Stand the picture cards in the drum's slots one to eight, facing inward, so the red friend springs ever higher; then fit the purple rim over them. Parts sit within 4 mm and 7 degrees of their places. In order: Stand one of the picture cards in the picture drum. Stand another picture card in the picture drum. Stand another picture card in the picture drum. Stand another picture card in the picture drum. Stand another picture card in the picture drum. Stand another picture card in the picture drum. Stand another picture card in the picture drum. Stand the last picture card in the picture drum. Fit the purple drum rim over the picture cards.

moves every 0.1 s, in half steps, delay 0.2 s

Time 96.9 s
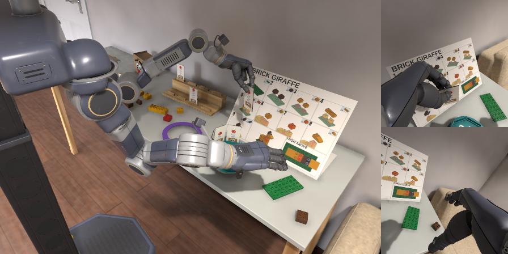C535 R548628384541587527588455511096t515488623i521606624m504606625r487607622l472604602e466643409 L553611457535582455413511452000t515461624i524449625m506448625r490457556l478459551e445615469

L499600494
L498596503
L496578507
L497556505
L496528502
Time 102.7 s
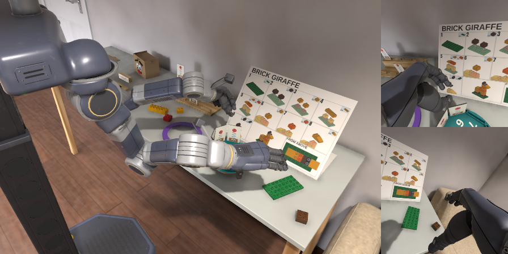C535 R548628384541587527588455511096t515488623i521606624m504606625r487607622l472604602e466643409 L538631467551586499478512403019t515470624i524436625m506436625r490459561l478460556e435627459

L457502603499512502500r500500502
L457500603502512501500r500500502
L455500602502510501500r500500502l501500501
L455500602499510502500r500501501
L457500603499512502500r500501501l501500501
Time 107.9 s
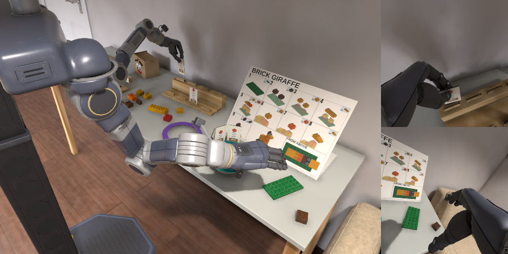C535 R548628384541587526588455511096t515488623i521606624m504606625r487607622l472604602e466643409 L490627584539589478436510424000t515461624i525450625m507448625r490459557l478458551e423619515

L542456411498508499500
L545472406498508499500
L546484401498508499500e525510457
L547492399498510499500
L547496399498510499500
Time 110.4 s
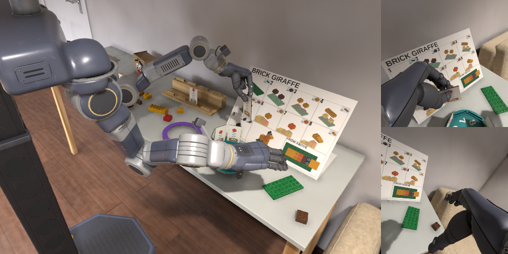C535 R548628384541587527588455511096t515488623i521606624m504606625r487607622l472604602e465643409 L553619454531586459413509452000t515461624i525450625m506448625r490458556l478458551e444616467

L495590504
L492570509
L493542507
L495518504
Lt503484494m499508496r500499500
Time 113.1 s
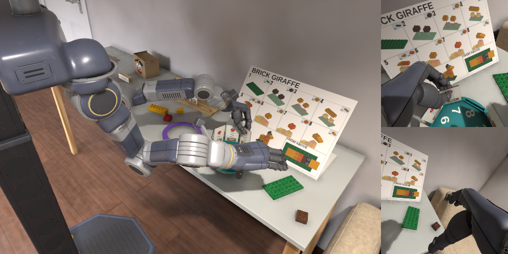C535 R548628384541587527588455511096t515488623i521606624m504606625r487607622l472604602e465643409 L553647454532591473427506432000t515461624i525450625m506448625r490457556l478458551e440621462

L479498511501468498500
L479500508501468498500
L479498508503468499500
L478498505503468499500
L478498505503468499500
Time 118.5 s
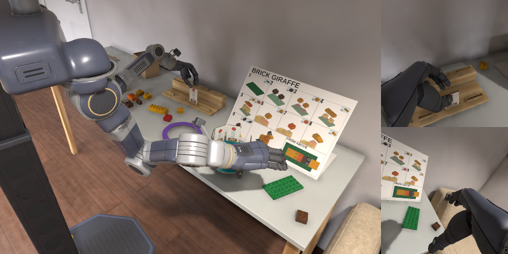C535 R548628384541587527588455511096t515488623i521606624m504606625r487607622l472604602e465643409 L506649546542587475436509424013t515467624i524440626m507440625r490460566l478461560e415639490

L498520499t500496500i500506500m500505500
L498510499t500496500i500506500m500505500
L498502499t500496500i499505500m500506500
L498500499t500495500
Lt500495498i499504498m499502498
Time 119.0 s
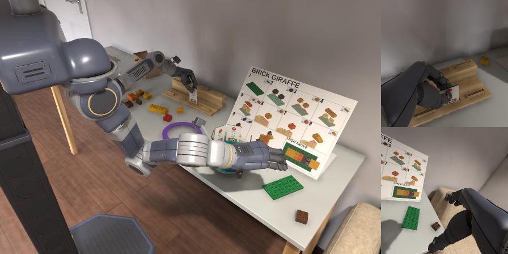C535 R548628384541587527588455511096t515488623i521606624m504606625r487607622l472604602e465643409 L506654546542587475436509424001t515463625i524447626m507447626r490460566l478461560e414640489

Lt501488496i498507497m499504497r500500497l501500497
Lt502483493i498509496m499506496
Lr500500497
L497494501t501483493i497510496m499508496r500500497l501499497
L497476501t501484494i497510496
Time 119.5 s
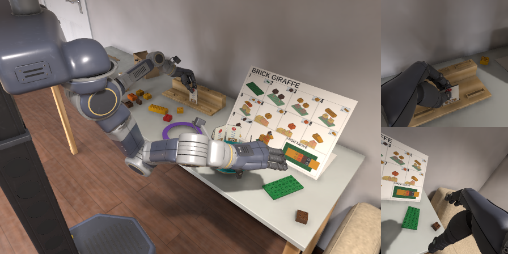C535 R548628384541587527588455511096t515488623i521606624m504606625r487607622l472604602e465643409 L506654546542587475436509424000t515460624i524448626m506448625r490460563l479461557e413640489

L498452499r500500497
L500426496r500500497l500500498
L503406492
L508398484500502500500r500499497l500500498
L514398471497504501500
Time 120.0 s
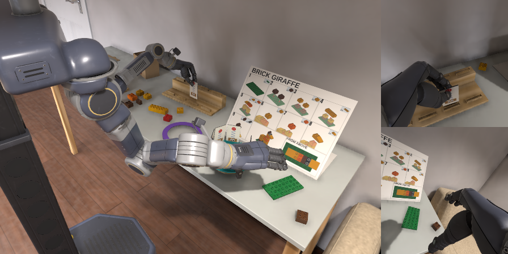C535 R548628384541587527588455511096t515488623i521606624m504606625r487607622l472604602e465643409 L506640545542587475436509424000t515461624i524448626m506448625r490460559l479460553e418636492

L520406456497504501500
L526416443498506499500m500507497r500499499l500499499
L533432429498508499500
L539446418498510499500
L545464410498510499500m499508496r499499499l500499499
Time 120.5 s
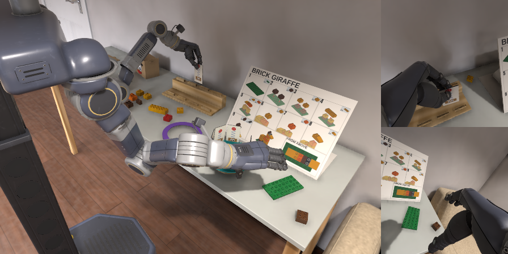C535 R548628384541587527588455511096t515488623i521606624m504606625r487607622l472604602e465643409 L513616532541587472432508427000t515461624i524449626m507448625r490459557l478459552e428628494

L546478408497510498500e526488467
L547488407497510498500
L547496407498510499500
L548498405498512499500
L546498404498512496500
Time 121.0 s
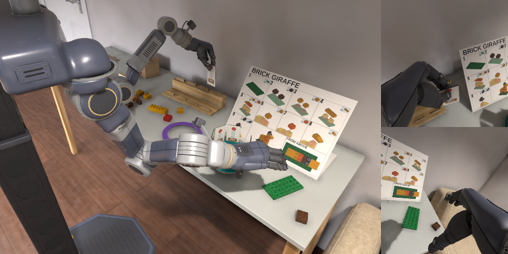C535 R548628384541587527588455511096t515488623i521606624m504606625r487607622l472604602e465643409 L526611507539586466426508434000t515461624i524449626m507448625r490458556l478458551e435625486

L545498406498510496500
L547500407497510498500
L547498407497510498500
L545498406498510499500
L545498406498510499500
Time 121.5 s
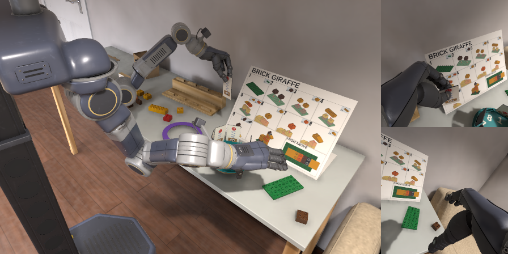C535 R548628384541587527588455511096t515488623i521606624m504606625r487607622l472604602e465643409 L541611478536584460419507442000t515461624i524449626m507448625r490458556l478458551e440621477

L545500406497510498500
L545512410497510498500
L539530418498508496500
L524562447499506497500
L510590476
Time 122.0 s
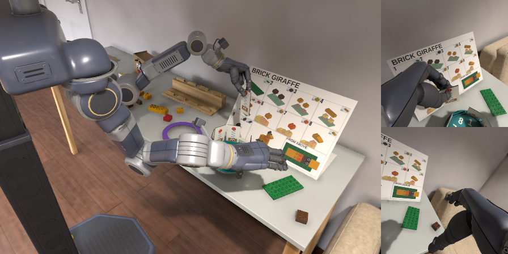C535 R548628384541587527588455511096t515488623i521606624m504606625r487607622l472604602e465643409 L552614455533583456414507449000t515461624i524449626m507448625r490458556l478458551e445615469

L502600494
L497596501
L496578502
L497556501
L497528501
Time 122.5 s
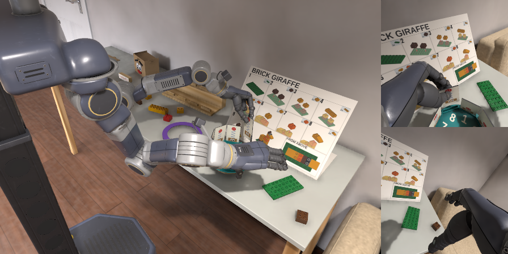C535 R548628384541587527588455511096t515488623i521606624m504606625r487607622l472604602e465643409 L554638452533583455414507450000t515461624i524449626m507448625r490458556l478458551e439623468

hold
hold
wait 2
L496498502
hold
hold
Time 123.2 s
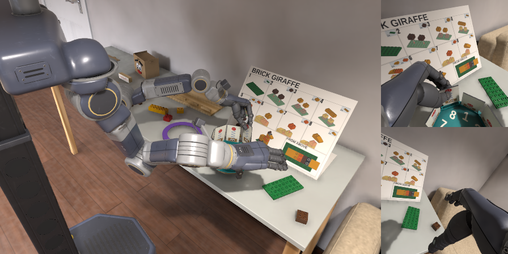C535 R548628384541587527588455511096t515488623i521606624m504606625r487607622l472604602e465643409 L554642452533583455414507450000t515461624i524449626m507448625r490458556l478458551e438624468

hold
L496502500502496501500
L494508498502492501500
L493512500502490501500
L493514503502490501500
L493512503503492502500
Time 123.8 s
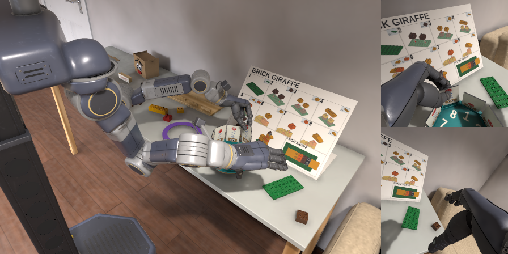C535 R548628384541587527588455511096t515488623i521606624m504606625r487607622l472604602e465643409 L554643452534584457416507447000t515461624i524449626m507448625r490458556l478458551e437625467

L496510500505492503500
L494508498507488504500
L493504500510482504500
L488500504510476504500
L484498507506470502500
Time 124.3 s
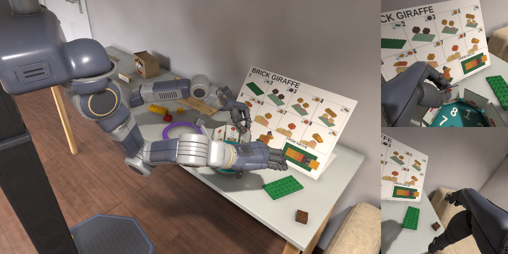C535 R548628384541587527588455511096t515488623i521606624m504606625r487607622l472604602e465643409 L553647453536586465421507439000t515461624i524449626m507448625r490458556l478458551e437625465

L480498509503468499500
L480500509503468499500
L480500509503468499500
L479500508501468498500
L477498507501468498500
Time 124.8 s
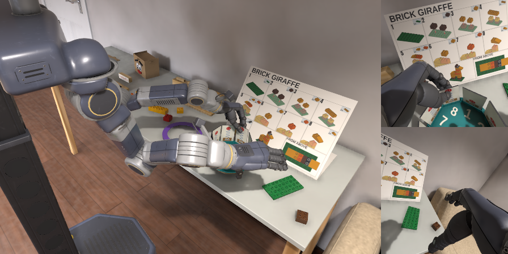C535 R548628384541587527588455511096t515488623i521606624m504606625r487607622l472604602e465643409 L549647455543588480441510420000t515461624i524449626m507448625r490458556l478458551e436625460

L478498505503468499500
L480498502503472499500
L483498501503476499500
L489498503503486499500
hold
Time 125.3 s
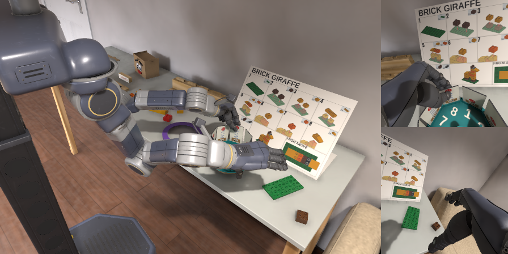C535 R548628384541587527588455511096t515488623i521606624m504606625r487607622l472604602e465643409 L544647457548588494466512407000t515461624i524449626m507448625r490458556l478458551e436624456

L497498501500500500500
hold
Lt501488496i498507498m499506497r500499500
L496500500500498500500t500496499i499502499m500502499
L494500501500494500500t500501500i500499500m500499500r500501500
L494498501500494500500t500502500i500497500m500498500r500501500
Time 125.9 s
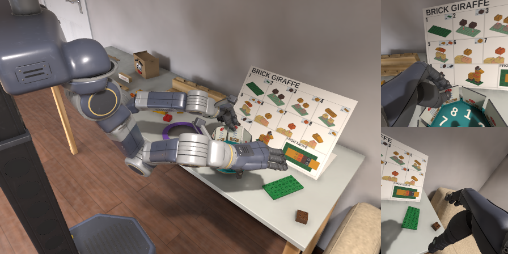C535 R548628384541587527588455511096t515488623i521606624m504606625r487607622l472604602e465643409 L543647458548588497471513405000t515461624i524449626m506448625r490458556l478458551e437623456

L494494501t500503500i500497500m500497500
L496478500500498500500t500504500i500496500m500496500
L496460500t500508500i500489500m500490500r500501502l500501504
L495440497t500506500r500501506l500501503
L492434495500502500500r500501505l501502506
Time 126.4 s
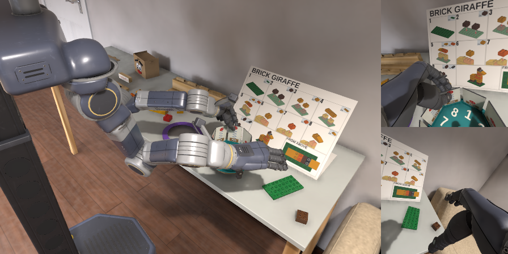C535 R548628384541587527588455511096t515488623i521606624m504606625r487607622l472604602e465643409 L543643458548588499474513404010t515467624i524442626m507442625r490459556l478459551e438622455

L486446484500506500500i500498500l500500503
L481468478500506500500r500499504l500500503
L485486486500504500500l500500502
hold
L497498501r500500502
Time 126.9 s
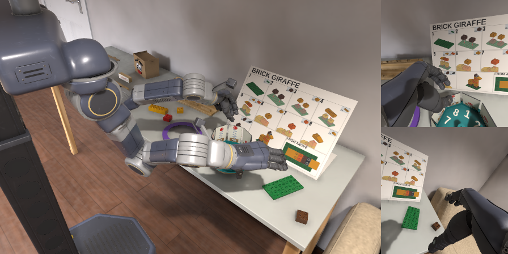C535 R548628384541587527588455511096t515488623i521606624m504606625r487607622l472604602e465643409 L540632454548588497471513405020t515471624i524436626m506436625r490459564l478460557e438621454

Ll501500501
hold
Lt500504501i499494501m499503497
Lt500517502i498480502m499515485
Lt500531501i496468501m499521468
Lt500535498i493467497m500514461r500501500l500501501
Lt500526496i494478495m501506466
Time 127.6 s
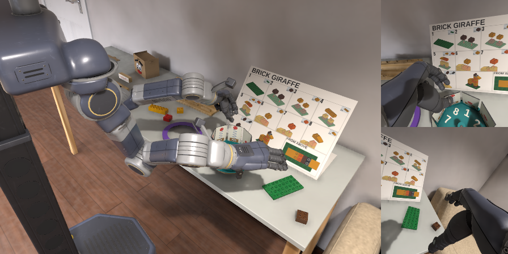C535 R548628384541587527588455511096t515488623i521606624m504606625r487607622l472604602e465643409 L540632454548588497471513405031t515480626i523423628m506446616r490459566l479460559e438621454

Li495490497m501500482
Lm501501492
Lm500500497
hold
L494500506500502500500t500489502i500511502
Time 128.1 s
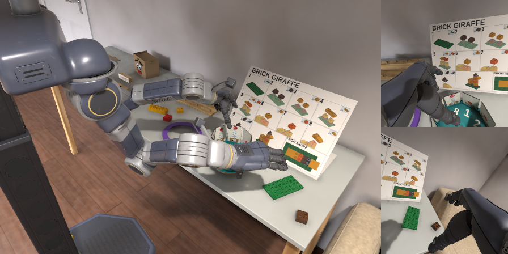C535 R548628384541587527588455511096t515488623i521606624m504606625r487607622l472604602e465643409 L540632454548588497471513405071t515512623i515395624m506457575r490460566l479461560e438621454

L483500520498506499500t500482502i500517502
L468502539497512501500i500516501
L453504560496518502500t500489500i500511500
L443504575493522503500t500489500i500511500
L439506582493524503500t500487500i500512500
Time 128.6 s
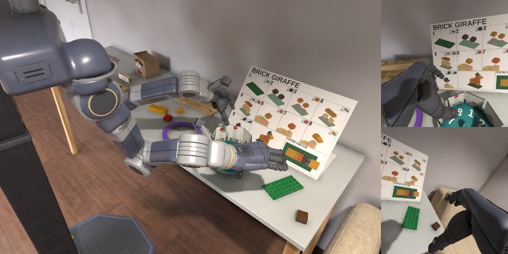C535 R548628384541587527588455511096t515488623i521606624m504606625r487607622l472604602e465643409 L536632460547588493464511407046t515495625i515412626m506456574r490460566l479461560e433628459

L438508584493524503500t500489500i500511500
L438512584495524504500t500491500i500505500
L440520580495524504500t500499500i500504500
L443534575495522504500t501498500
L448550571494520501500t501498499i501506499
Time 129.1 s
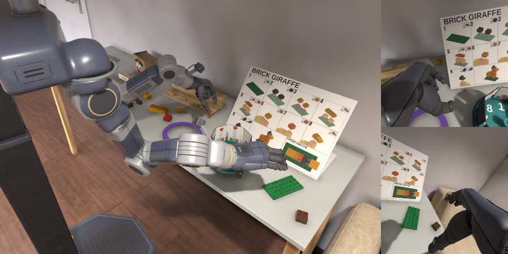C535 R548628384541587527588455511096t515488623i521606624m504606625r487607622l472604602e465643409 L519635481541588478444505417024t514480625i515425626m506456574r490460566l479461560e419640470

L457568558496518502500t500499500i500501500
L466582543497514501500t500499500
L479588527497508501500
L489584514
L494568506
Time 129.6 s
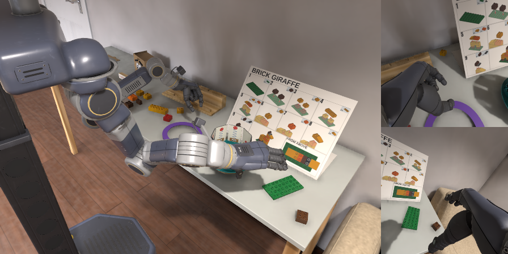C535 R548628384541587527588455511096t515488623i521606624m504606625r487607622l472604602e465643409 L508653496535588468431501427022t515479625i515428626m506457574r490460566l479461560e404646473

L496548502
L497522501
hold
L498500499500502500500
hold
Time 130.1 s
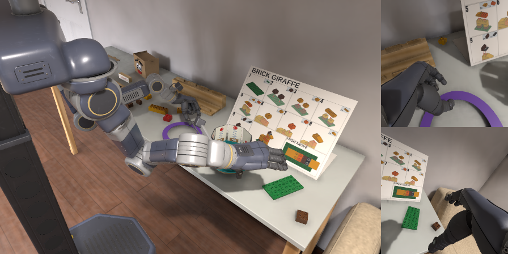C535 R548628384541587527588455511096t515488623i521606624m504606625r487607622l472604602e465643409 L507666498535588467431500428022t515479625i515428626m506457574r490460566l479461560e400647473

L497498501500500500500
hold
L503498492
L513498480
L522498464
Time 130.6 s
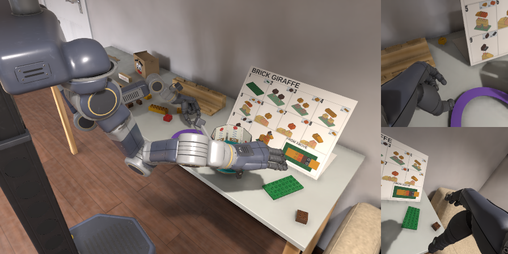C535 R548628384541587527588455511096t515488623i521606624m504606625r487607622l472604602e465643409 L507666498534588467431500428022t515479625i515428626m506457574r490460566l479461560e400647473

L529498454
L530496453
L526498459
L516498475
L506498490
